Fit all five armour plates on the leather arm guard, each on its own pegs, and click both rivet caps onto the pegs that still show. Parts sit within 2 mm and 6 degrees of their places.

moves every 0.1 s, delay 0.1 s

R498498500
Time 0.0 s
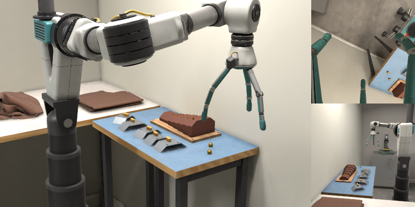C517 R557601549500600500449500586175t500404700i583548700m417548700e484538495

R498499502500501500500t500506500i495497500m505497500
R498500505500502500500t500512500i490494500m510494500
R496504516500506500500t500511500i490494500m510494500
R494508529500511500500t500511500i491495500m509495500
R490513545500518500500t500511500i490495500m510495500
R487518558500524500500t500511500i491495500m509495500
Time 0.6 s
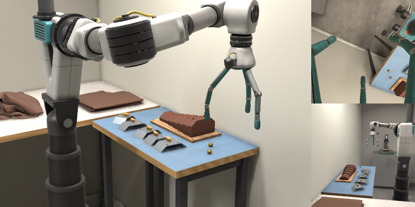C517 R557603553500600500453500589150t500418700i571541700m429541700e486539495

R483521566500528499500t500511500i491495500m509495500
R481523570500530500500t500511500i491494500m509494500
R478524571500531500500t500511500i491494500m509494500
R476524571501531500500t500511500i490494500m510494500
R474524569501532500500t500511500i490495500m510495500
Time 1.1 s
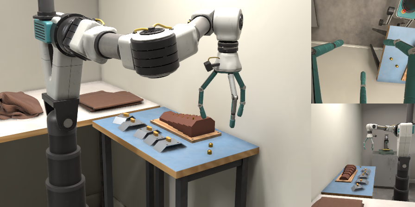C517 R551611577500600499488501599113t500438700i555532700m445531700e500547503

R471523568501532500500t500511500i490495500m510495500
R469523567501532500500t500512500i490494500m510494500e536533537
R468524566500532500500t500512500i490494500m510494500e536533543
R466524564500532499500t500512500i490494500m510494500
R464524563500532499500t500512500i489494500m511494500
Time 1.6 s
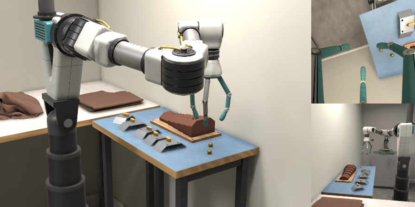C517 R541621604500600500530501595075t500458700i539522700m461522700e516561518

R461524562501532499500t500513500i489494500m511494500
R460524561501532500500t500512500i489494500m511494500
R458523560501531500500t500506500i495497500m505497500
R456523558501531500500t500503500i495497500m505497500e518529557
R453524557501532500500t500504499i495497499m505497499e516522557
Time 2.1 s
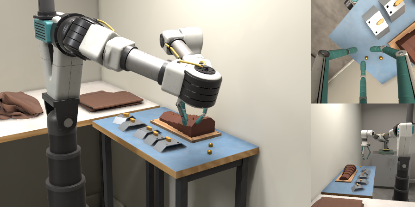C517 R527631629500600499567500574038t500477700i523513700m477513700e528577540

R451524555500532500500t500509498i490494497m510494497e516512558
R451524553500531500500t500499500i499499500m501499500e511515559
R451524550500530500500e509512557
R457522542501526500500e505510549
R465519532501520499500e501510537
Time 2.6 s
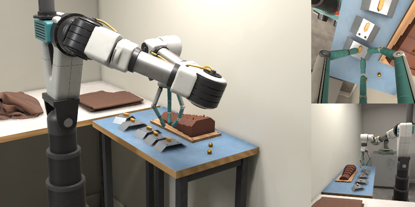C517 R509641650500600499592500540029t500478699i518510699m482510699e534584565

R476514520501513500500e498510522
R486509511501507500500e498507510
R493505505
hold
hold
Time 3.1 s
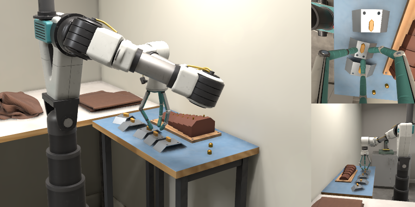C517 R500647659500600500598500522031t500477700i519511700m481511700e535588576

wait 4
R498498500
hold
hold
hold
R498504501
R498510501
R498514501
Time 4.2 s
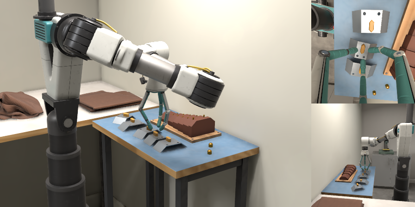C517 R500647659500600500598500522031t500477700i519511700m481511700e535588576

R499515501
R499513501
R499510501500501500500
hold
hold
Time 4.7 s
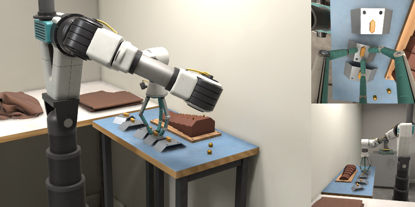C517 R500653659500600500598500522031t500477700i519511700m481511700e533591576

hold
hold
Rt500503500i497499500m503499500
Rt500508500i493496500m507496500
Rt500502499i498499499m502499499
Rt500506498i492495497m508495497
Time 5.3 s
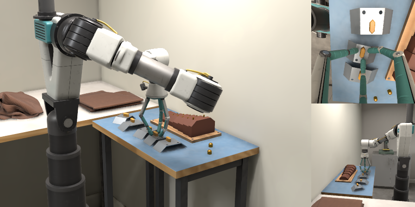C517 R500654660500600500598500521024t500481700i516509700m484509700e533591575

Rt500504500i497498500m503498500
Rt500502501
Rt500498501i502501501m498501501
Rt500502498i496498498m504498498
R498498500t500508498i490494497m510494497
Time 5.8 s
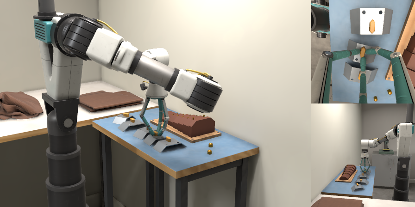C517 R500653660500600500598500521016t500484699i512507699m488507699e533591575

R498493500t500509498i490494497m510494497
R499486501t500509498i492494497m509494497
R500474504t500510497
R501463510500499500500i493493497e512472512
R505455523m508493496e515461525
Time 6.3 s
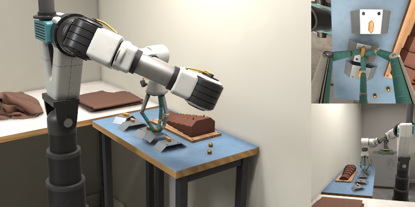C517 R500649660500600500598500521009t500487699i507506698m492506698e534589576

R510454538500498500500i492492496e514460537
R514461553499498500500t500510496m509492496e511459547
R517471562499497500500i492491496e507462552
R519482567t500511496e501470554
R519491569500497500500e495481554
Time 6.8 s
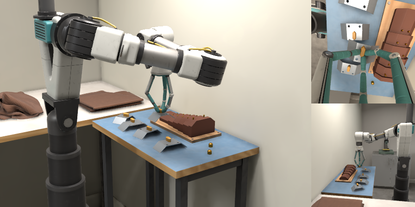C517 R505634677500600499597500524008t500487698i507505698m492505698e539575591

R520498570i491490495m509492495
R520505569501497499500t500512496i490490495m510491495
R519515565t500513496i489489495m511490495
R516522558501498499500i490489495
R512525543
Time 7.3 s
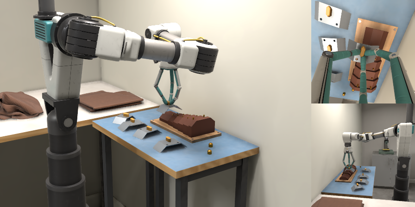C517 R514636704500600499596501527008t500487699i507505698m493505698e535570614

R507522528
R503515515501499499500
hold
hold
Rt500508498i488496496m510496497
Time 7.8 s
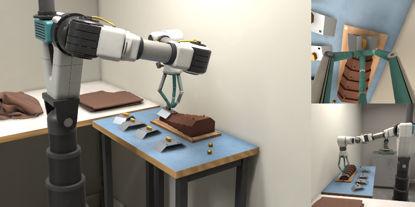C517 R517643713500600499596500528000t500492697i505500697m496500696e531573623

Rt500497502i505505502m494506503
Ri505505503
R499499500
hold
Rt500497501i503502500m497502501
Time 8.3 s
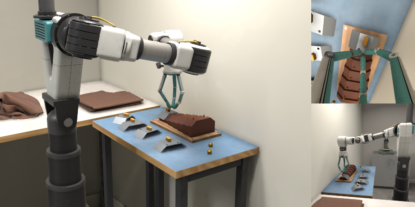C517 R517643713500600500596500528009t500489699i510506700m490506699e531573623

R497499502t500491501i507504500m493504501
R496499505500501500500t500489500i509505500m491505500
R493500509500503500500
R492500512500504500500
R491503513501504500500
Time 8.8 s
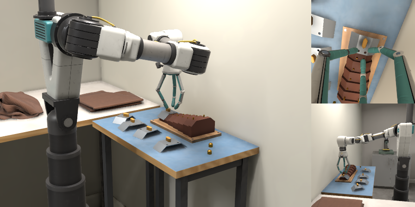C517 R516643715500600500596500527031t500478699i519511700m481511699e530573624

R491506513501504500500
R494509509
R496510506
R497509503
R498507502
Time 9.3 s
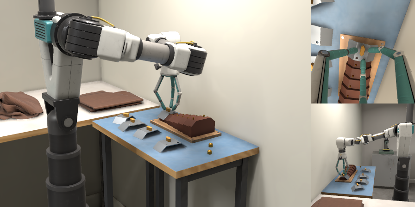C517 R514646719500600500597500523032t500478699i519511700m481511699e528575628

hold
hold
hold
hold
Rt500505500i495497500m504498500
Rt500510500i491495500m509495500
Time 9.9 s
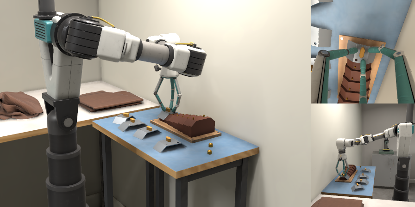C517 R514647719500600500597500523031t500478699i519511700m481511699e527576628

Rt500503499i496498498m504498499
Rt500507498i490494497m510494497
Rt500512496i485491494m515491494
Rt500514496i484490494m516490494
R499495498i488491495m513492495
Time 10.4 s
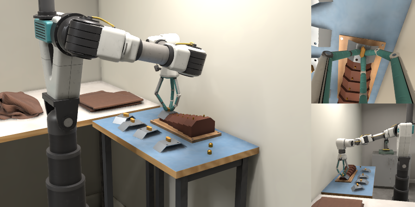C517 R514647719500600500597500523009t500487698i507506697m492506698e527576628

R501488496500499500500t500513496i490491495m511492495
R503482492500498500500i491490496
R506482489500496500500m511491495
R507487487499496500500
R507495487499496500500
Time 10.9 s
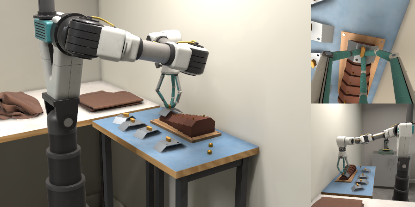C517 R515643717500600501597500525008t500487698i506506698m492506698e529574626

R504500490i491489495m510491495
R501502494
hold
hold
Ri492488495m510490495
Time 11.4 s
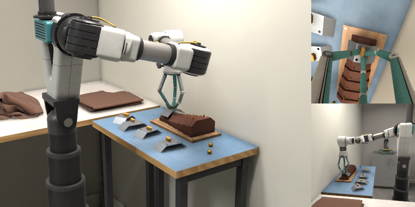C517 R517643713500600500596500528008t500487698i506505698m492505697e530574623

R499499500
hold
R499500500
R500502500501499501500
R500505500502499501500i492488495m509491496
R500507500
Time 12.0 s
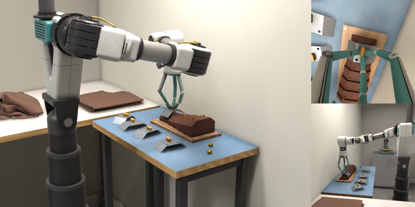C517 R517643713500600500596500528008t500486699i507505698m492505697e531574622

R499507500501500501500
R498507500
R498506500
R499506500i493488495m508491496
R499505500
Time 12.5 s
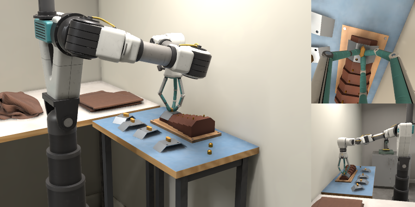C517 R517646713498600501596501528008t500486699i507505698m492505698e531576621

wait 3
Ri494487496m507491496
hold
Rt500508498i497493498m504495498
Rt500501500i499499500m501500500
R499498500t500499500i501500500m499500500
Rt500499500i501501500m499501500
R498493500t500498500i502501500m498501500e502494500
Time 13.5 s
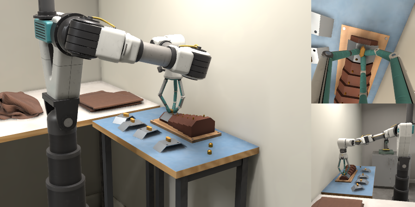C517 R517648713498600502596501528010t500485699i508505698m491505698e530577621

R498485501t500498500i502501500m497501500
R492479502500496499500t500493500i508504501m492504501
R482476503500490499500t500495500i509504501m492504501
R466480505500481499500m494504501
R450486508500472499500i504502500
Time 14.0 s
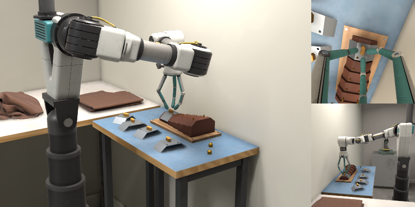C517 R515643713498600502595501532026t500478699i515509699m484509699e531574622

R438493510500465499500i502501500
R431497512500460499500m499500500
R427501512499458499500e481497532
R426505512499458499500e478498535
R427511511499459499500e475502535
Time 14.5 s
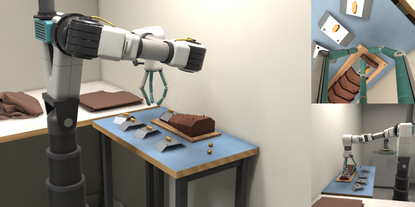C517 R493639717499600501571500570031t500478699i519511699m481511699e526572631

R431517511500461499500e474505533
R441518509500466500500
R457517506500475500500
R474512504500485500500
R487507501
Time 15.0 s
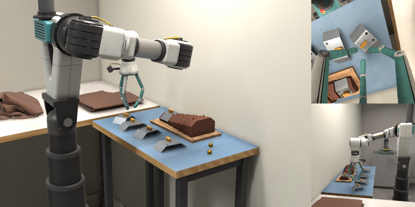C517 R468645722500600500528500596032t500478699i519511699m481511699e517573644

R494503501500497500500
hold
hold
hold
R499504500
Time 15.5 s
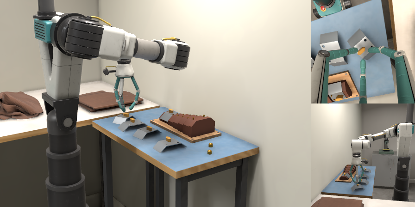C517 R465647722500600500522500598032t500478699i519511699m481511699e515574645

R499509499
R499514499
R499516500
R499513500
R499509500
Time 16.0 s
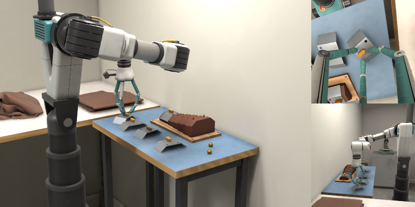C517 R465652722500600500522500597032t500478699i519511699m481511699e515576645

R499505500
hold
hold
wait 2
Rt500505500i496498500m504498500
Rt500511500i491495500m509495500
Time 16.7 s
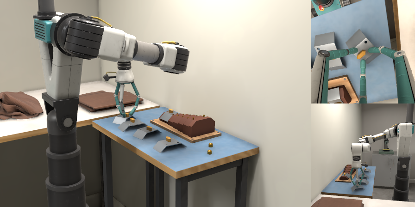C517 R465654722500600500522500598032t500478699i519511699m481511699e515578645

Rt500502499i496498499m504498499
Rt500507498i490494497m510494497
Rt500504501i498498501m502499501
Rt500497502m501499502
Rt500501499i498498499m502498499
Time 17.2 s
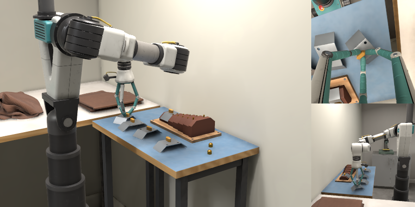C517 R465654722500600500522500598012t500486699i510506698m490506698e515578645

Rt500507496i491494495m509494495
R499494500500499500500t500516495i483490493m517490493
R501484499500496500500
R507469498500489500500m512490495
R515455495500477500500t500514495m510489495
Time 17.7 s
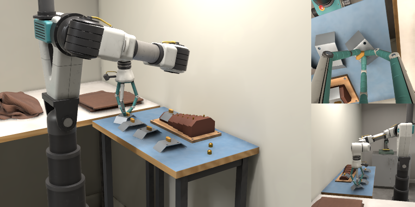C517 R465652722500600500521500598007t500487699i507505698m495506698e515577645

R525450492500464500500
R534455489500451500500i487490494m510488495
R541466487499443500500
R544480486499438500500e523476475
R545490485499436500500
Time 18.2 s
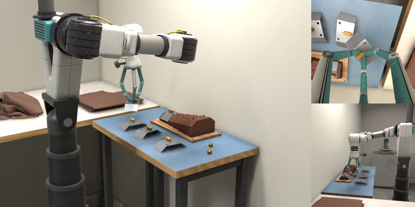C517 R476636719500600501473500596007t500487699i506505698m494505698e522566639

R546496485500435500500
R546498485500434500500i488490494m509487494
R546499485500434499500
R546499486500434499500
R546499486500434499500
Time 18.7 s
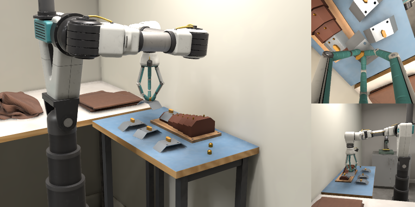C517 R494634713500600500409500540006t500486699i506504698m494505698e530561628

R546499486500435500500i489490495m509487495e513491474
R546500486500435500500e512491475
R542504487500439499500
R537512488500445499500
R529518491500457499500
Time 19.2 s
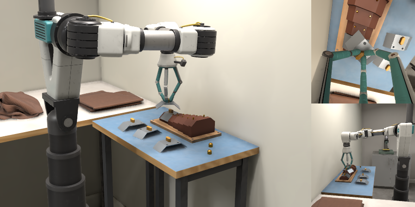C517 R512634707499600500410500456006t500486699i506504698m494505698e535558618

R519520493500470499500
R510516497500483500500t500515495i490490495m508486495
R504509499
hold
R499501500500499499500
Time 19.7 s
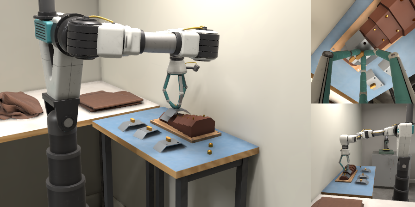C517 R521641704500600500435500424007t500486699i506504698m494504698e537560614

hold
hold
R498499500500500500500
R499500500500499500500
R499503499501497500500i491490496m507486495
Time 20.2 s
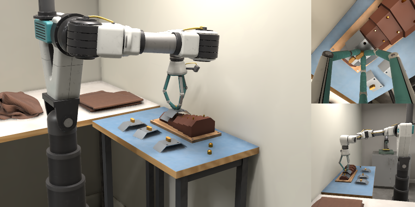C517 R521641704500600500436500423007t500486699i506504698m494504698e537560614

R499505498
R499507498501497500500
R499507499
R499507500
R499506501i493490496m507487496
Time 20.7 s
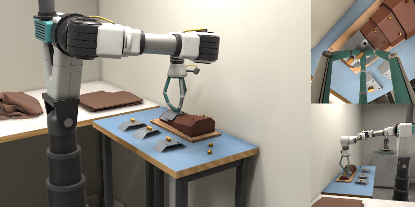C517 R521644703500600501439501421007t500486699i506504698m493504698e537562613

R499505501
R499504500
Rt500515495i493490496m506488496
hold
Rt500514495i494491496m505489496
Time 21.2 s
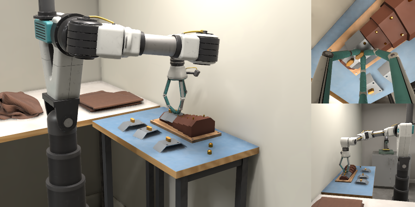C517 R521646704500600501439501421007t500486699i507504698m493504699e537563613

Ri495491496
hold
Rt500515495i493490496m506489496
Rt500508498i497495498m503494498
Rt500500499i500500501m500500501
R498498501t500499500i501501500m499500500
R499497501t500499500i501501500m498500500
R498492500t500499500i502501499m498501499
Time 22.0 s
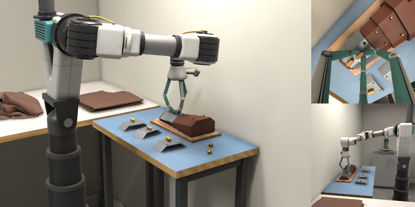C517 R521646703500600501439501421010t500483699i508505699m493505699e537563613

R498485500t500498500i503501500m497501500
R492479494500503500500t500492500i510505500m490505500
R483477486500507500500t500493500i509505501m490505501
R472481476500512500500t500497500i507504501e506490483
R461488466499517500500t500502500i503502501
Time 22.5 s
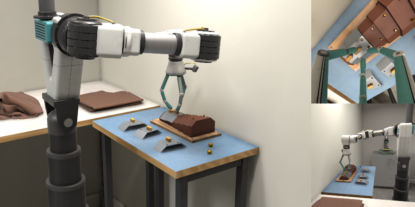C517 R518640701500600502436501423030t500476699i518510699m482510699e537561611

R455498460499520500500t500502500m499501500
R450508456499522501500
R450516456499522501500
R450520456499522501500
R457520463499519501500
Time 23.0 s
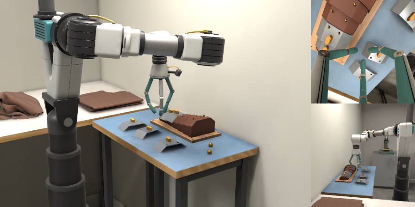C517 R501641685500600501417501444032t500478699i519511700m481511699e539562603

R467517472499514500500
R479512483499509500500
R489507491
hold
hold
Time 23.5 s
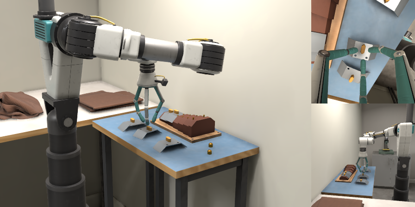C517 R491647676500600500410500457032t500478699i519511700m481511699e539568599

hold
hold
R498504501
R498510501
R498514501
R499515501
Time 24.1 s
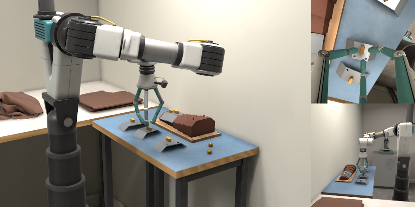C517 R490649676500600500409500458032t500478699i519511700m481511699e539569599

R499512501
R499509500
R498506500
hold
hold
